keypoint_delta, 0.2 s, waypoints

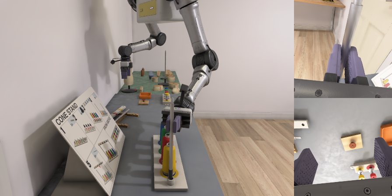R -152 286 1527, 0 100 0, 14 0 99, 94. L 75 276 625, -32 0 -95, -95 0 32, 11. Base. Camera 497, 0 29 96, 100 1 0

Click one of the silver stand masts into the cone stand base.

R500500500500500500500500500 L500505500509500496489500503 B500500500
